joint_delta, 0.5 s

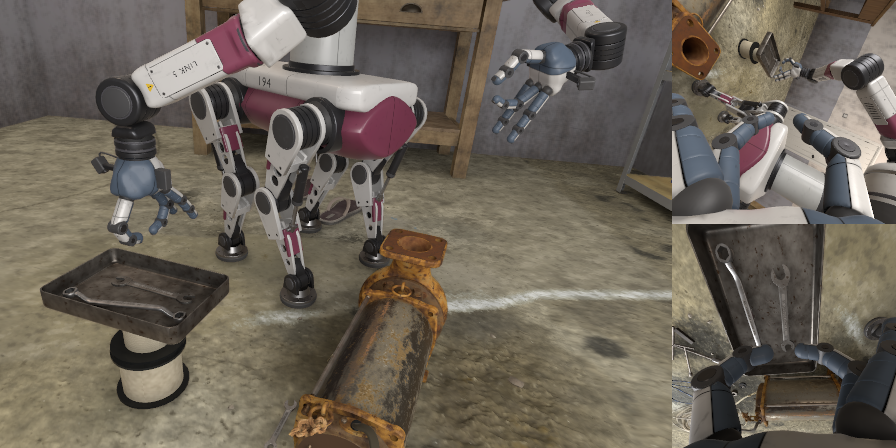R joints 75 19 -32 83 -37 62 -78, 172 -544 307, 0 -1 -100, -42 91 0, 22, tips 0 -20 129, 23 102 129, 0 19 130, -23 102 129. L joints 82 37 101 90 127 60 -87, 501 7 581, -45 -81 -37, -2 -41 91, 21, tips 0 20 145, 23 -103 129, 0 -19 146, -23 -102 129. Torso joints 9. Camera 851 -818 660, -61 68 -41, 72 69 7

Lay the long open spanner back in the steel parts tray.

R542502473590486556475501t500500500i500500500m500501500r500500500 L500500500501500500500499t500500500i500500500m500500500r500500500
